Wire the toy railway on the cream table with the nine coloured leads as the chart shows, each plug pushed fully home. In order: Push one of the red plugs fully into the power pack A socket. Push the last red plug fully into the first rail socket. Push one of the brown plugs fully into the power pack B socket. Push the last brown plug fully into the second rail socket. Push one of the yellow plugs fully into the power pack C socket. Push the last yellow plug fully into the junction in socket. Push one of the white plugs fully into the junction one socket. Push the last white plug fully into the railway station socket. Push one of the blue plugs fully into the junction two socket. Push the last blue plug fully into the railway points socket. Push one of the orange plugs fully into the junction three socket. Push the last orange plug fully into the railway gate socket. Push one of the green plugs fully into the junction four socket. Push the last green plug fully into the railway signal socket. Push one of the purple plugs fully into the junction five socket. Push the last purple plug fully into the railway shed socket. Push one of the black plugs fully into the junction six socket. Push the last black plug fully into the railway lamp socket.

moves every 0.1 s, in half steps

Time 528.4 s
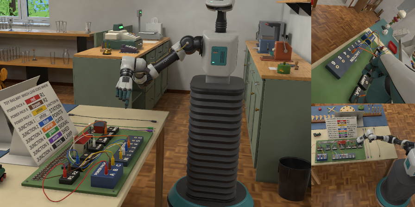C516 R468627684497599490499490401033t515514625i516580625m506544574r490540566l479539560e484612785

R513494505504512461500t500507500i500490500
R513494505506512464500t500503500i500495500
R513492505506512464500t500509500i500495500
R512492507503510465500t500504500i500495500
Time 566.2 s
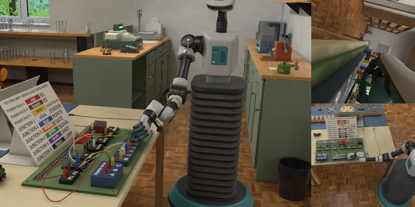C516 R474656640418545464541500409001t517535606i519556608m506545563r490543556l478542550e535629751

hold
Ri504484489
R503500503
R503504503
R502508505502500501500
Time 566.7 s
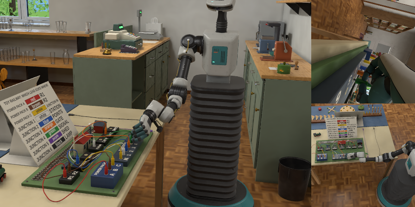C516 R475656640418545464541500409001t517535606i519556608m506545563r490543556l478542550e535629751

R502512505
R502516505
R502520505
R502522507
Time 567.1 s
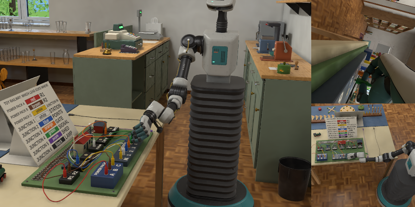C516 R475657640418544463541500409000t516536606i519556608m506545563r490543556l478542550e535629751

R502524507
R502524507503500499500
hold
hold
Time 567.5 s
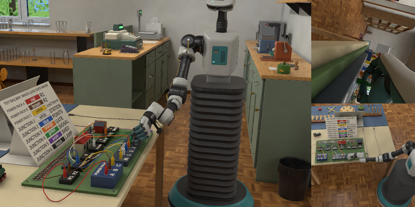C516 R475658640418544463541500409000t516536606i518556608m506545563r490543556l478542550e534629751

hold
R501504503t503509496i502490494
R500492500505500498500t500501500i500499500
R500490500t500498500i500502500
Rt500496500i500504500
